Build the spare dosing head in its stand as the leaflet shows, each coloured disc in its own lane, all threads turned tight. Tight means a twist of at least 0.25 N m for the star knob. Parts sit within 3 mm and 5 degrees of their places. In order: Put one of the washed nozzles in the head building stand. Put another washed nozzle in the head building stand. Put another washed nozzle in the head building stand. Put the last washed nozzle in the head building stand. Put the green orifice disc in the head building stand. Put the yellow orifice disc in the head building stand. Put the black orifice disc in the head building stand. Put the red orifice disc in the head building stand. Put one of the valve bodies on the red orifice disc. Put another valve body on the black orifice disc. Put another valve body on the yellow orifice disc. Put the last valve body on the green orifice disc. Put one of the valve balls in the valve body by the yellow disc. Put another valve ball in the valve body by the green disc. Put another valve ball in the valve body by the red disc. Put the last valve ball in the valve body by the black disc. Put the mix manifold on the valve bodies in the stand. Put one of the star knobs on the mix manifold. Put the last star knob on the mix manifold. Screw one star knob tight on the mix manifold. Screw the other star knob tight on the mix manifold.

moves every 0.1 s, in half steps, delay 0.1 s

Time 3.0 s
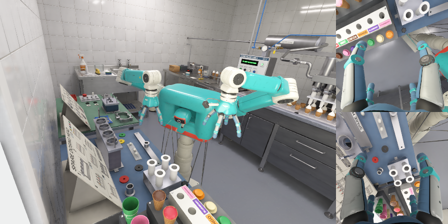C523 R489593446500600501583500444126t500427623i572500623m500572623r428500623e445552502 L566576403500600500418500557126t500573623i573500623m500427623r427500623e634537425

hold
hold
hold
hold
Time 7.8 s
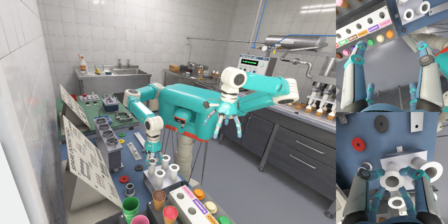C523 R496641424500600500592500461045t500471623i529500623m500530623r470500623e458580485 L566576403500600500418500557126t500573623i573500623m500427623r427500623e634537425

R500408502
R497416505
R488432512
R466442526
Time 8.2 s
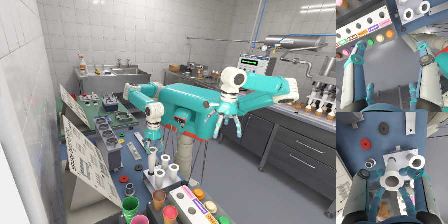C523 R495622425500600500592500461045t500471623i529500623m500530623r470500623e458569487 L567576403500600500418500557126t500573623i573500623m500427623r427500623e634537425

R444448540
R430452551e432472551
R422452554500498500500e431474557
R421450557e436474560
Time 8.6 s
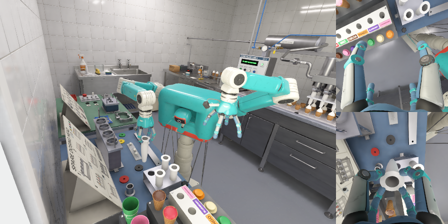C523 R480612435500600500592500461045t500471623i529500623m500530623r470500623e444563497 L566576403500600500417500557126t500573623i573500623m500427623r427500623e634537425

R421452557e439478566
R421452559e443484567
R419454559e449484568
R419454557e455484569
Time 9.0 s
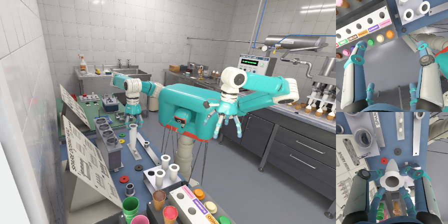C523 R465603446500600500592500461045t500471623i529500623m500530623r470500623e434560508 L566576403500600500418500557126t500573623i573500623m500427623r427500623e634537425

R419454557e461486568
R421454557e466490569
R421454557e471490566
R419458559e475490565
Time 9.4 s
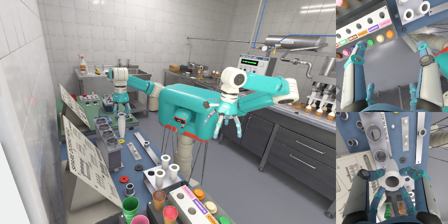C523 R447594458500600500592500461045t500471623i529500623m500530623r471500623e425557524 L566576403500600500418500557126t500573623i573500623m500427623r427500623e634537425

R417464559
R417476559
R422496554
R444526540
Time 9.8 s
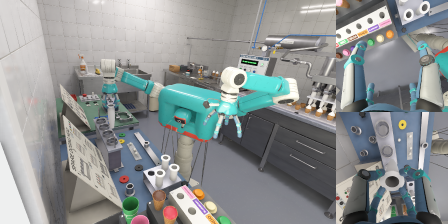C523 R427588473500600500592500461045t500471623i529500623m500530623r471500623e419557541 L566576403500600500418500557126t500573623i573500623m500427623r427500623e634537425

R468550524
R486556511
R496546503
R500526502
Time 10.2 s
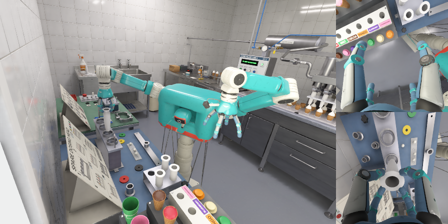C523 R422599476500600501592500462045t500471623i529500623m500530623r471500623e417561546 L566576403500600500418500557126t500573623i573500623m500427623r427500623e634537425

R502510502
R502502502
hold
R500498500
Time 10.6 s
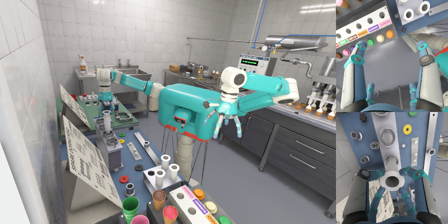C523 R423602476500600501592500461045t500471623i529500623m500530623r471500623e416563546 L566576403500600500418500557126t500573623i573500623m500427623r427500623e634537425

Re502492502
hold
hold
R500520502
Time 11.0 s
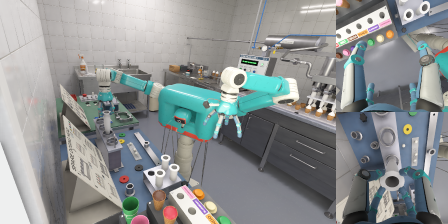C523 R422602476500600500592500461045t500471623i529500623m500530623r471500623e416562546 L566576403500600500418500557126t500573623i573500623m500427623r427500623e634537425

R498548502
R498576500
R500590500
R502594500
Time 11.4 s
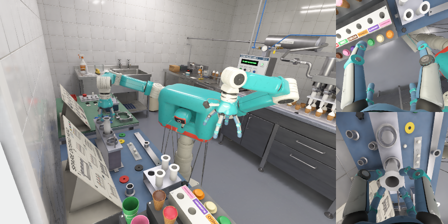C523 R422615476500600501592500461045t500471623i529500623m500530623r471500623e415566547 L566576403500600500418500557126t500573623i573500623m500427623r427500623e634537425

R502584502498500500500
R500562502
R500538502
R500518502
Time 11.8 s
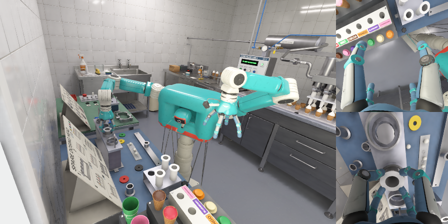C523 R422632476500600500592500461045t500471623i529500623m500530623r471500623e413574548 L566576403500600500418500557126t500573623i573500623m500427623r427500623e634537425

hold
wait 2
Rt500509497i487500496m500486496r513500496
R502494500t500499500i499500500m500499500r501500500
Rt500498500i501500500m500501500r499500500
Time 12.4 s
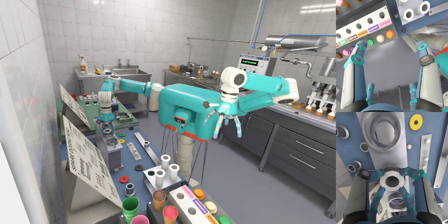C523 R422633476500600500592500461046t500471623i530500623m500530623r470500623e413575548 L566576403500600500418500557126t500573623i573500623m500427623r427500623e634537425

R502492502t500498500i503500500m500503500r498500500
R502474502t500497500i503500500m500503500r497500500e504482497
R510452498t500492500i508500500m500508500r492500500
R534438488t500489500i510500500m500510500r489500500
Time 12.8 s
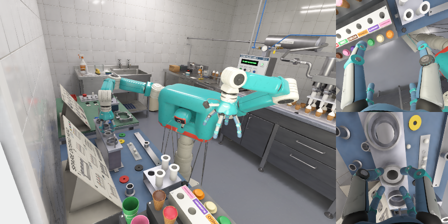C523 R423628475500600500592500461055t500466623i534500623m500534624r466500624e414572547 L566576403500600500418500557126t500573623i573500623m500427623r427500623e634537425

R563438475i509500500
R585450465
R597468460
R600482460
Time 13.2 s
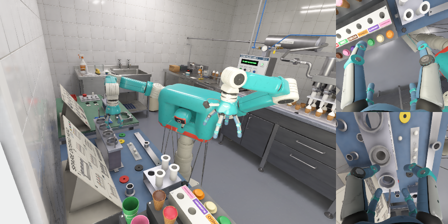C523 R439618468500600500592500461071t500458623i542500623m500542623r458500624e417568537 L566576403500600500418500557126t500573623i573500623m500427623r427500623e634537425

R602490459e529486426
R602496457
R602496457
R600498460
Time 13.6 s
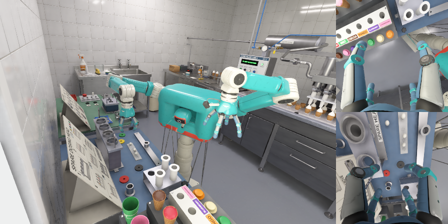C523 R459617460500600500592500461072t500457623i542500623m500543623r457500623e422566524 L566576403500600500418500557126t500573623i573500623m500427623r427500623e634537425

R600498460
R602498457
R602498457e566494427
R602500459e571492432
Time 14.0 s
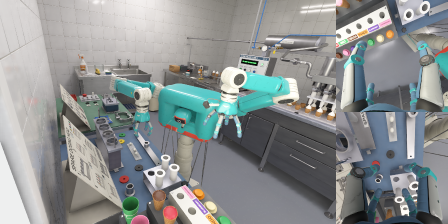C523 R481617450500600500592500461072t500457623i542500623m500543623r457500623e433566507 L566576403500600500418500557126t500573623i573500623m500427623r427500623e634537425

R600504460e576498436
R599514460e579508439
R597524460e580514445
R583542465e571522455
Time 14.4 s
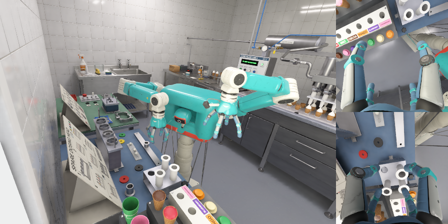C523 R505620439500600500592500461072t500457623i542500623m500543623r457500623e453566490 L566576403500600500418500557126t500573623i573500623m500427623r427500623e634537425

R564558474500500500500
R534558486
R511546496
R502528502
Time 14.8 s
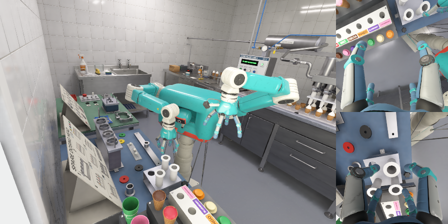C523 R514632435499600500592501461072t500457623i542500623m500543623r457500623e461573485 L566576403500600500418500557126t500573623i573500623m500427623r427500623e634537425

R502512502
hold
R500500502
hold
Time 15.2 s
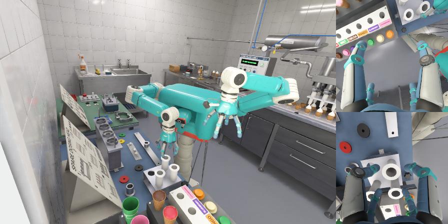C523 R514634435500600500592500461072t500457623i542500623m500543623r457500623e462574485 L566576403500600500418500557126t500573623i573500623m500427623r427500623e634537425

hold
hold
R498520500t500505500i495500500m500495500r505500500
R496542501
R496546501t500505500i495500500m500495500r505500500
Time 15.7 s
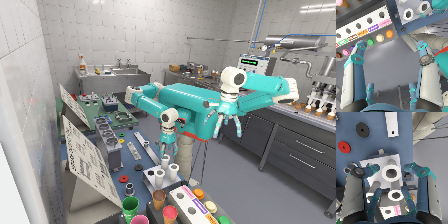C523 R513639435500600500592500461066t500461623i540500623m500540624r460500624e461577484 L566576403500600500418500557126t500573623i573500623m500427623r427500623e634537425

R498538500t500505500i495500500m500495500r505500500
R500522502t500505500i495500500m500494500r506500500
Rt500505500i495500500m500494500r506500500
Rt500505500i495500500m500494500r506500500
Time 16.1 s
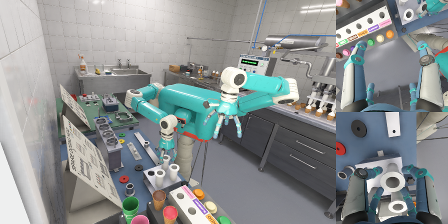C523 R513645435500600500592500461056t500465623i535500623m500535624r465500624e461580484 L566576403500600500418500557126t500573623i573500623m500427623r427500623e634537425

Rt500505500i495500500m500494500r506500500
Rt500505500i495500500m500494500r506500500
Rt500501500i495500500m500499500r501500500
Rt500507498i491500498m500490497r510500497
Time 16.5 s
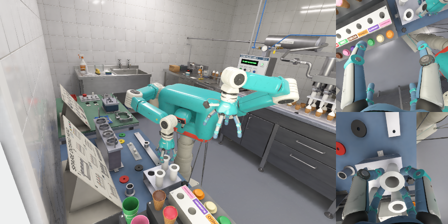C523 R513645435500600500592500461049t500469624i531500624m500531624r469500624e461580484 L566576403500600500418500557126t500573623i573500623m500427623r427500623e634537425

Rt500513495i482500493m500480492r519500492
R500494500t500519492i475500488m500473487r527500487
R502472500i477500489m500476489r524500489
R502446502t500513495i481500492m500480491r519500492e501466504
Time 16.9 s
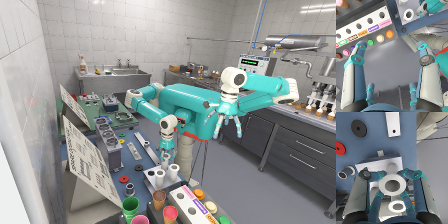C523 R513644435500600500592500461033t500477621i523500621m500523621r478500620e461580484 L566576403500600500418500557126t500573623i573500623m500427623r427500623e634537425

R501422504e497452509
R501406504e501448508
R497416505m500479491
R485436509
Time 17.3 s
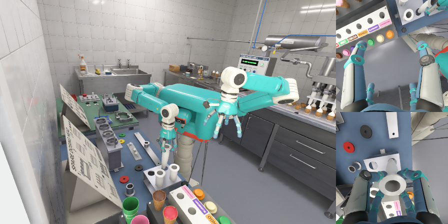C523 R513627435500600500592500461033t500477621i523500621m500524621r478500621e461571485 L566576403500600500418500557126t500573623i573500623m500427623r427500623e634537425

R461452523
R436458538
R417462549
R412464554e419480561
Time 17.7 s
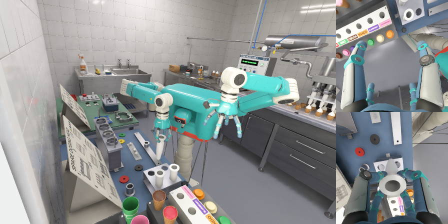C523 R500617443500600500592500461033t500477621i523500621m500523622r478500621e449565493 L566576403500600500418500557126t500573623i573500623m500427623r427500623e634537425

R410466555e423478569
R410468555
R408468555
R408468553
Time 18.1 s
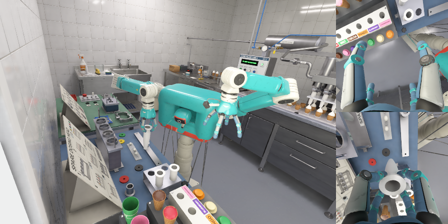C523 R480610455500600500592500461033t500477621i523500621m500523622r478500621e433562509 L566576403500600500418500557126t500573623i573500623m500427623r427500623e634537425

R410466553
R410466555
R408468555e459492587
R408468555e466490585
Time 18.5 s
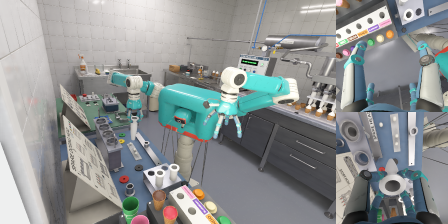C523 R460604466500600500592500461033t500477621i523500621m500523622r478500621e422560527 L566576403500600500418500557126t500573623i573500623m500427623r427500623e634537425

R408468555e472494584
R410466555500500500500
R410468553
R408468553
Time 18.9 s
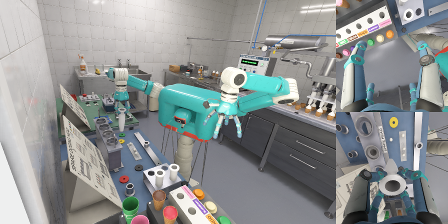C523 R443598477500600500592500461033t500477621i523500621m500523622r478500621e418560541 L566576403500600500418500557126t500573623i573500623m500427623r427500623e634537425

R408470555
R408472555
R410480553e500498559
R415490550t500511496i481500491r519500491
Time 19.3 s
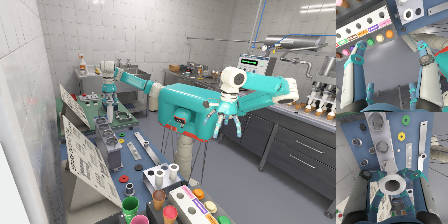C523 R422592489500600500592500461033t500477621i523500621m500523622r478500621e416560556 L566576403500600500418500557126t500573623i573500623m500427623r427500623e634537425

R434508540
R458530526
R482542511
R496542503
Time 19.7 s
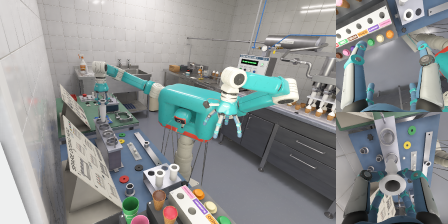C523 R409598496500600500592500461033t500477622i523500621m500523622r478500621e416563566 L566576403500600500418500557126t500573623i573500623m500427623r427500623e634537425

R500526500
R500510500
R502502502
R502500502
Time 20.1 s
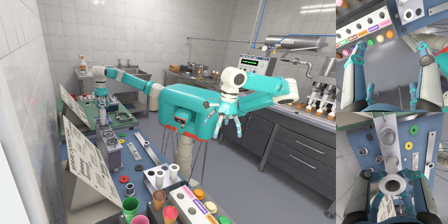C523 R409602496500600500592500461033t500477622i523500621m500523622r478500621e416564566 L566576403500600500418500557126t500573623i573500623m500427623r427500623e634537425

hold
hold
R502520502
R501548504
